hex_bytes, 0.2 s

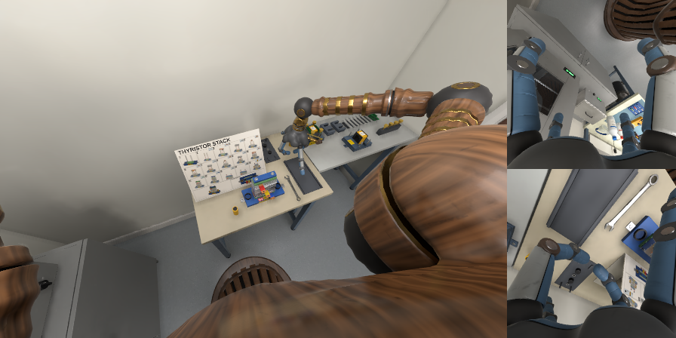R 207 706 597, 0 100 -1, -97 0 -24, 16, tips 0 -18 163, 143 0 161, 0 18 163, -146 0 157. L -523 340 -184, 0 100 0, 93 0 38, 195, tips 0 110 179, 110 0 179, 0 -110 179, -110 0 179. Base. Head -22 55. Camera 855, 0 82 57, 100 0 0

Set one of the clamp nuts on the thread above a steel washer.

6448108D9817800624EAC8008008007F180080E800800800800800800800800800800800800000800800800800800800800800800800800800800800800800800
